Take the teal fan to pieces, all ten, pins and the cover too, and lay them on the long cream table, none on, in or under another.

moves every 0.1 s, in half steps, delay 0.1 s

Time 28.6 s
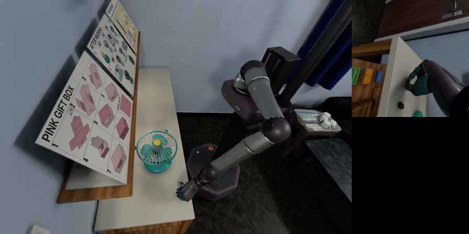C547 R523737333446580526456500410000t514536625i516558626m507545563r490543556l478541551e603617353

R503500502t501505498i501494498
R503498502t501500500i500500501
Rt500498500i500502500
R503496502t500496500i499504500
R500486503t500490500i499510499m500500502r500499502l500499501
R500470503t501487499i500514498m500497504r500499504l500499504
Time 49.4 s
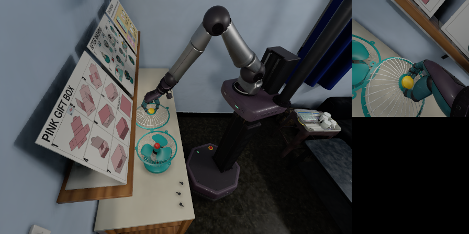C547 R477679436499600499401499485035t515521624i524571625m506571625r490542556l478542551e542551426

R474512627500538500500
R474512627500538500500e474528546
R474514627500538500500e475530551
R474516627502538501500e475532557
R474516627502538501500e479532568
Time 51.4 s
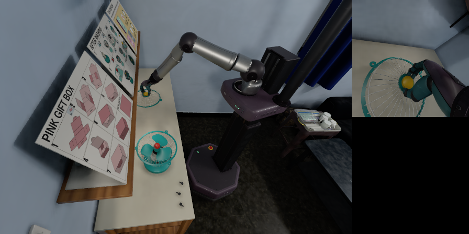C547 R458714512500600499420500560035t515521624i524571625m506571625r490542556l478542551e525592466

R504558498
R501542498
R501532498
R503522500
R503518500
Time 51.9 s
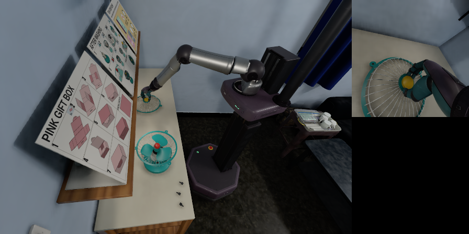C547 R458727512500600500420500560035t515521624i524571625m506571625r490542556l478542551e522604464

R503510500
hold
hold
Rt502511499i499495500m500495499r500501500
R504508498t502517497i498492499m500492498
R504510498498502496500t502518496
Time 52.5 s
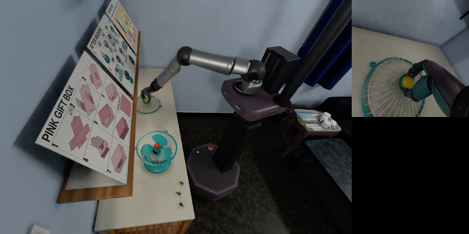C547 R458729512500600500420500560033t515522624i524570625m506570625r490542556l478542551e522606464

R504510498495502493500t503520495i499491498m500491497
R505514497490500487500e540498601
R503508500488498483500e559504628
R502506501486500482500e566520629
R500502503486500482500
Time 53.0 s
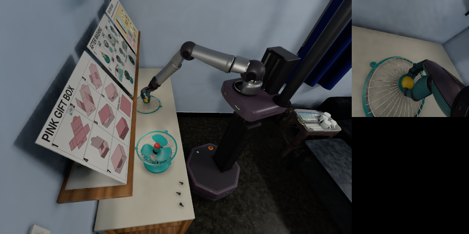C547 R458728512506600495421508560031t516523624i524569625m506569624r490543556l478542551e527605477

R500502503487500484500
R502502501488498486500
R503498500
R504490498
R505482497
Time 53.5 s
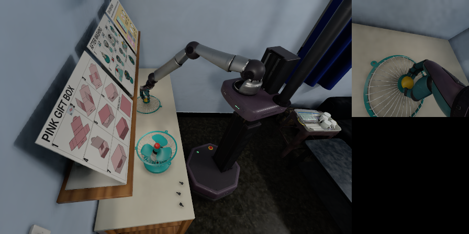C547 R457728513515598488422520559031t516523624i524569625m506569624r490543556l478542551e535610491

R504474498t500520495m500492498
R504472498
R503476500
hold
R503492500498500499500
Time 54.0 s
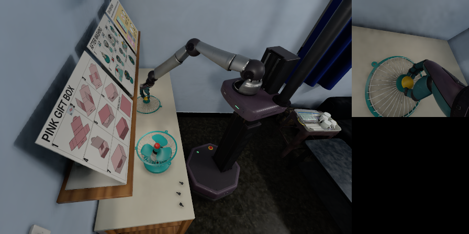C547 R458723513516598488422520559031t515523624i524570625m506570625r490543556l478542551e536606492

hold
hold
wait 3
R502498497
R502498494
hold
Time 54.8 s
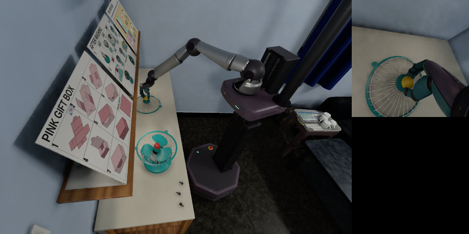C547 R458723513517598487422521559031t515523624i524570625m506570625r490543556l478542551e536606492

hold
Rt502519495
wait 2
R510492487502498501500
R520486475503494502500
R537486450503488505500
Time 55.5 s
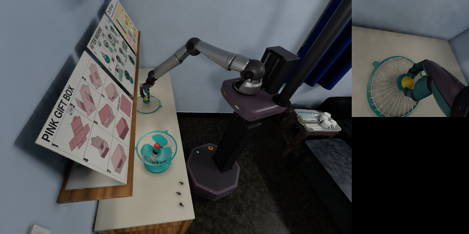C547 R458722511516598488422521558031t515523624i524570625m506570625r490543556l478542551e536605492

R552490431503482505500
R562498419503478505500
R564502416502478504500
R568506414502476504500
R573506407502476504500
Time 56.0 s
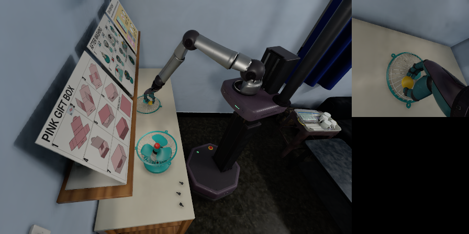C547 R469722496514599492413516547031t515523624i524570625m506570625r490543556l478542551e529590477

R577504403504474508500
R578506401505472509500
R579508400504470511500
R581514398503470510500
R581518398503472510500t503519495m500490496
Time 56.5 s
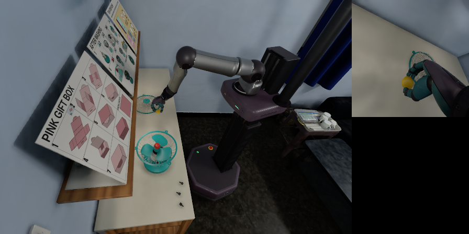C547 R486724475509600496405509528031t515523624i524570625m506570625r490543556l478542551e521592433

R581522398504472508500
R579524400504472508500e522548398
R576526404501472508500e525550407
R567528415499476507500e524548425
R556528429498480506500e523546439
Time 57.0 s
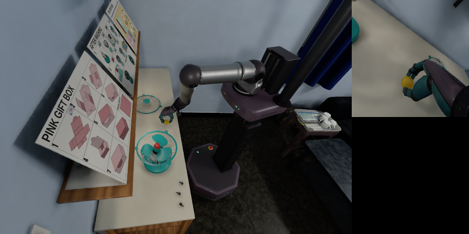C547 R503728453502600500400502508031t516523624i524570625m506569625r490543556l478542551e525601410

R544528448499486504500t500519495e515538458
R528528468500490503500e511534476
R515524484e505524491
R506522492e501520498
R503518500e500516500
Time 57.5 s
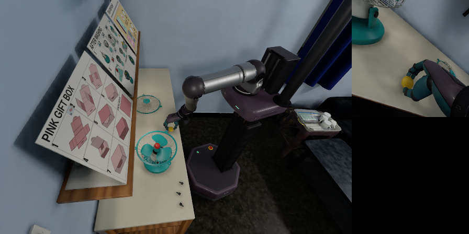C547 R510734444500600500400500499031t516523624i524570625m506569625r490543556l478542551e528610401

Re500510500
hold
R502500501
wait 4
R502502501
R500502503
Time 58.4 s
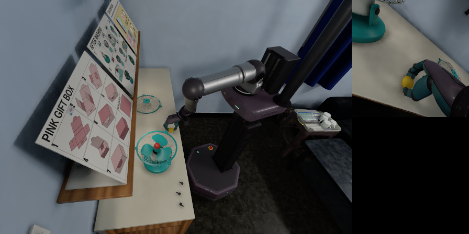C547 R510736444500600500400500499031t515523624i524570625m506569625r490543556l478542551e528612401

hold
hold
R502500501t501511498i499495499m500494498
R502498501t500502500i500499500m500499500
Rt500498500i500502500m500502500
R502496501t500497500i500504500m500504500
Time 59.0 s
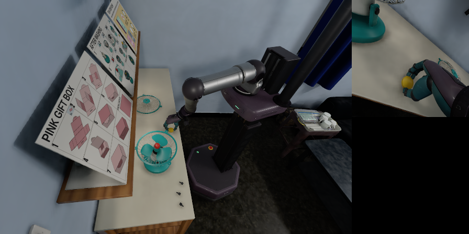C547 R510736444500600500400500499033t515522625i524570625m507570625r490543556l478542551e528612401

R502486501t500493500i500508500m500508500r500499501l500499501
R502472501t500491500i500509500m500510500r500498504
R502456501t500493500m500507500r500499504l501498505
R498444499500502500500t500497500r500497504l501499504
R496424489500506500500r500499506l501498504e513422487
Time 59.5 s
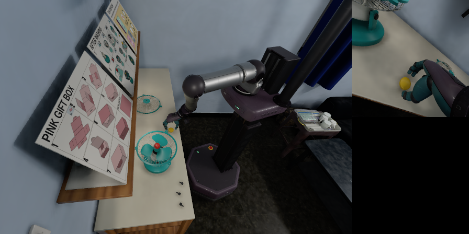C547 R510731444500600500400500499052t515513624i524580625m507580625r490541560l478540554e528608400

R493408477500512500500l500499504e525396474
R488396460500522500500l500500504e544378463
R484396446500530500500e562370454
R478402434500538500500r500500501e579376445
R476410427500540500500e592392438
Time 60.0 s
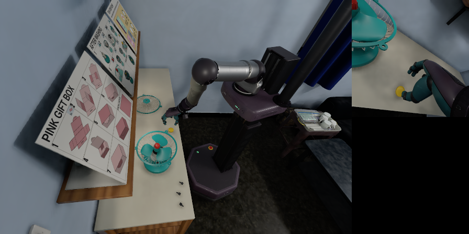C547 R507711437499600500401499513053t515513625i524581625m507581625r490540565l478539559e535586395

R475420425500542500500e602414433
R475432422500544500500e607440426
R474442421500544500500e612468420
R474450421498544499500e614496414
R474456421498544499500e613522411
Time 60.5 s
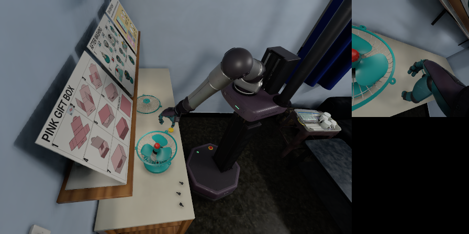C547 R501695420499600500410499544053t515513625i524581625m507581625r490540566l478539560e557568380

R474462423500544500500e607544413
R474470421500542500500e595560422
R475476422500542500500e575570437
R474482423500544500500e557572451
R475488425500544500500
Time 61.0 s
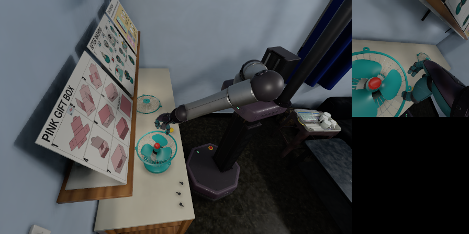C547 R496688402500600499430500571053t515513625i524581625m507581625r490540566l478539560e579576363

R476496427500542500500
R478502434501538498500
R481508444501532498500
R485510455500526500500
R489512469500518500500
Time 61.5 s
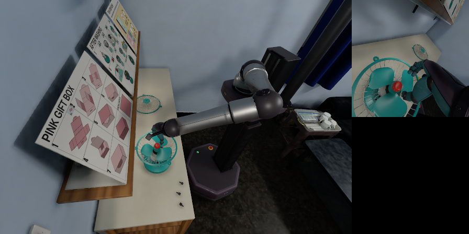C547 R491688386500600500453500588053t515513625i524581625m507581625r490540566l478539560e583590358

R493510479500514500500
R497508490
R498506496
hold
hold
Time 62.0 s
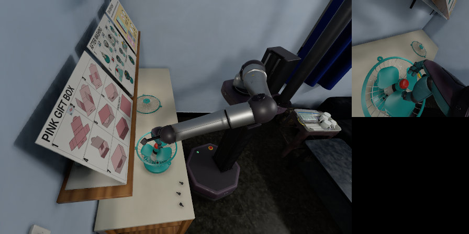C547 R489690382500600501461499592053t515513625i524581625m507581625r490540566l478539560e581596357

hold
hold
hold
R502498504
R501496506
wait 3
R500510503t500505500i500495500m500495500
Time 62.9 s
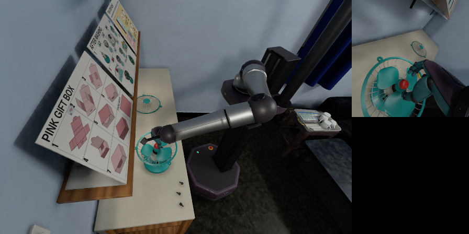C547 R489690383500600501460499592053t515513625i524581625m507581625r490540566l478539560e581595357

R502520504
R502528504t500505500
R502528504t500502500i499499500m500499500
R502522504t500508499i499496500m500497500r500500499l501500499
R502518504t500503499i499498500m500499500r500501500l501500500
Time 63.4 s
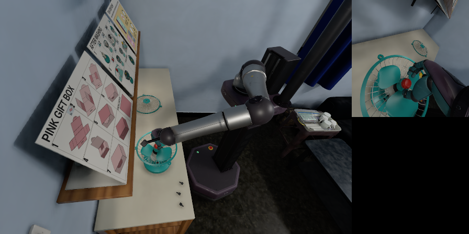C547 R489695383500600501461499592043t515518625i524576625m507576625r490540566l478539560e580598357

Rt500511498i500494499m500494499r500501498l500500498
Rt499497500i500501500m500500501r500500501l500500501
hold
Rt500495501m500502501
hold
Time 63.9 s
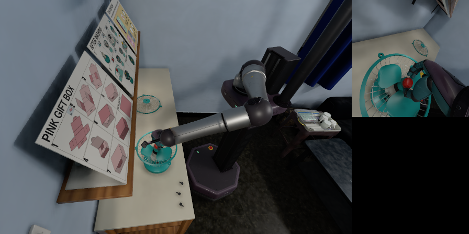C547 R489697383500600501460499592038t515521624i523574625m507574626r490540566l479539560e579600357

Rt500504500i500495500m500494499
Rt500506500i500490500m500494500
Ri500496500
Rt500504500i500495500m500495500
Ri500500499m500499500r500500499l500500499
Rt501510498i500496499m500496498r500500498l500500498
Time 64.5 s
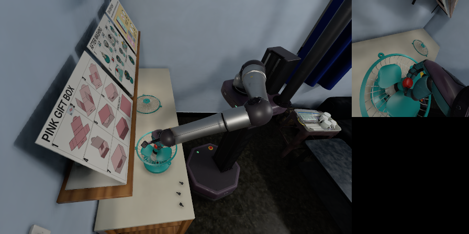C547 R489696383500600500460499592029t515523624i523568625m507567626r490540566l479539560e579600357

Rt502519495i499492498m499493497r500500497
Rt502525492i499489497m499490495r500500497l501500497
Rm499491496r500500497
R499498504500496500500t502524492i499488497m500489496r500500497l501501497
R501498506500490500500r500500497
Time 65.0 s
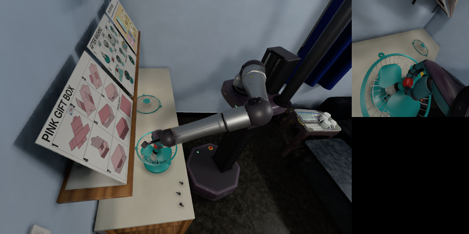C547 R489697383500600500460499592024t515526624i524565625m506565624r490540563l479539557e579600357

R501498506500482500500t502524492r500500497l500500498
R500498503499472502500r500500497l500500498
R500498503499452502500
R500498503500432500500t500523493i498490497m500492497r500501498l500501498
R498498503500410500500t498522493r500501498l500501498
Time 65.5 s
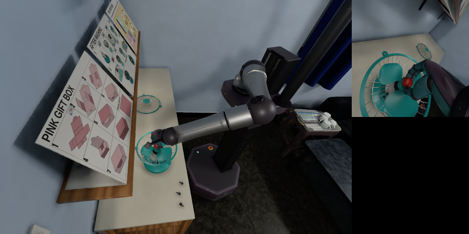C547 R489697383500600500446500584023t518526624i524565625m506564624r490540559l479540553e581597357

R498498503500394500500t495522493m500494498
R499500504500384500500t493521493i499490497r500501499
R500500503500382500500m500495498l500501499
R502500504500380500500
R502498504497382500500t498521494m500494498r499502499e347414677
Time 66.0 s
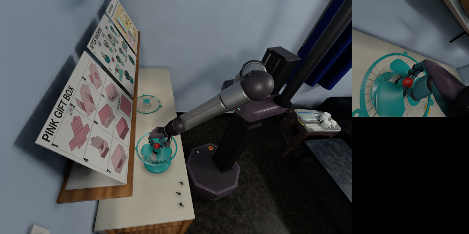C547 R489697383501600501403500523024t516525624i524564625m506564624r490541557l478541551e569575368

R502496504497386500500t499523493i498490497m500492497
R502498504496394499500
R502498504496408499500
R501498506497422500500
R503498505498434499500
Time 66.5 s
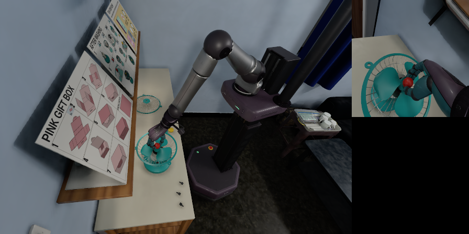C547 R489697382500600500417500444023t515526624i524565625m506565625r490543556l478542551e541562405

R501498506498440499500
R498498506498440499500e467518586
R498498506499438502500e486518514
R499498504500434500500e498518458
R499498504501428498500
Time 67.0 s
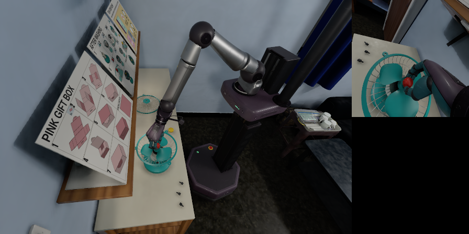C547 R489696383500600499453499412023t514527624i524565625m506565625r490543556l478542551e532565426

R499498504501412498500t500521494
R499498504501402498500
R501498506501414498500
R501498506503436500500
R501498506502464501500t501520494m500491497
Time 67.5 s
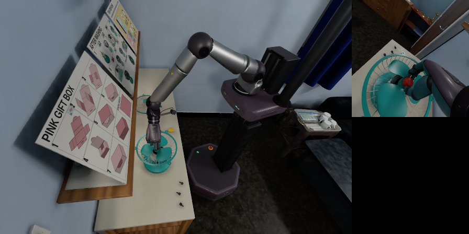C547 R489696383501600499515499401023t514527624i524565625m506565625r490543556l478542551e530572417

Rt501519495m500491497
Rt502518495
Rt502517495i499490497m500492497
Rt502516495
R499498504t501511497i499493498m500494498
R499496504500506500500t500503500i499498500m500498500
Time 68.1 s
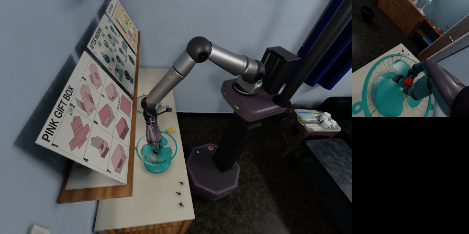C547 R489696383500600500530500405024t514527624i524565625m506566625r490543556l478542551e530574415

R499494504500512500500t500499500i499501500m500501500
R499494504500524500500t500497500i500503500m500503500
R500496503500542500500t500495500i500505500m500505500
R499496502500570500500t501493500i500507500m500507499r500499502l500500503
R500498500500590500500t501495500i499507499r500498506l501498505
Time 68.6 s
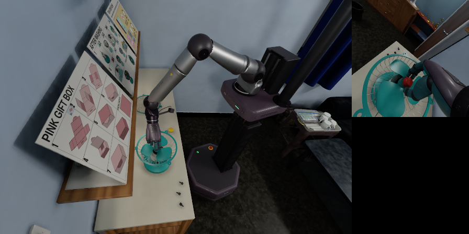C547 R489696383500600499514499401032t513523624i524570626m506571626r490543556l478542551e530572416

R500498503500590500500t501498500i500504500m500503500r500498505l501497506e512462533
R502500504500580500500t501500500i500501500r500498504l500499503e506470548
R502500504500570500500m500499500r500498503l500500502
R503498502501566498500i500499500r500499503l500500502
R506500502501566498500e524482450
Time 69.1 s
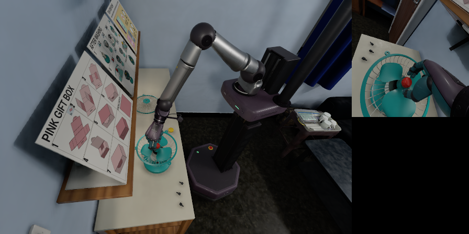C547 R489696383500600499453499412040t515520624i524575625m506574625r490539563l478540557e532565424

R506500502503566500500r500500502e542486388
R502500501502568501500r500501502l501500501e559494351
R500496500500574503500
R497496500500586503500
R499496502502600501500l500499501
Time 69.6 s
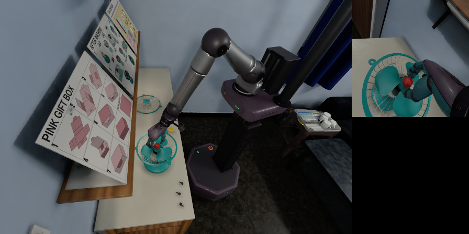C547 R490696383501600499415501447040t515520624i524574625m506574625r490540566l479540559e541562405

R498498503503614502500
R499498502503622502500
R500496497502628504500
R499494494499630504500e649636360
R499492492499630504500
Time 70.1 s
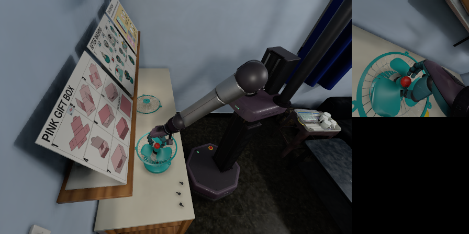C547 R490697384502600500405502532040t515520624i524574625m506574625r490540566l478539560e567573370

R498494493502628504500
R498498496503604502500
R498500499503576502500
R499500502502542501500
hold
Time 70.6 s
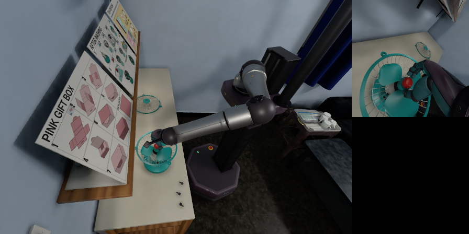C547 R489696383499600500456500590040t515520624i524574625m506574625r490540566l478539560e580597357

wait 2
R500498503500500500500
hold
Rt500505500i500495500m500495500
R500498503500496500500
R500498503500492500500i500495500
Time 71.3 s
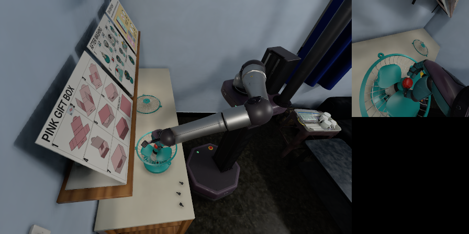C547 R489696383500600500460500592035t515522624i524572625m506572625r490540566l478539560e579599357

R502500501500490500500t500499500i500495500m500495500
R500500503500484500500i500495500m500495500
R500498503500472500500t500504500i500499500m500499500
R500498503500454500500t501512498i499497499m500497499r500500498l501501498
R503498502500430500500t501518496i499494498m500495498r500500497
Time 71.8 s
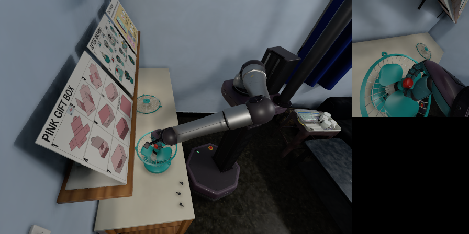C547 R489696383500600500448500586028t515523625i524566625m506566625r490540566l478539560e580597357

R501498506500406500500t501518495i499493498m500493497l501500497
R502498507500386500500t500518495i499492498m500493497r500500497l501500497
R501498508500376500500r500500497
R501498508499370502500l500500498
R501498506499372502500m500494498r500500497l500500498e339394671
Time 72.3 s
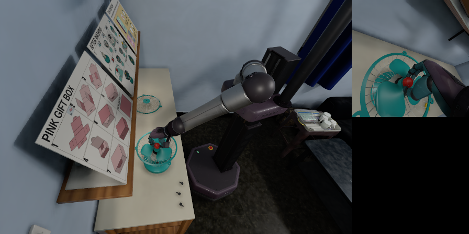C547 R489697383501600501403501526025t517526624i523566625m506565624r490540562l479539556e573579365

R500496503496378502500l500500498
R502496501497386500500e375456681
R502496501496402499500t497517496r500501497l500501498
R500496503497416500500
R502498504497426500500
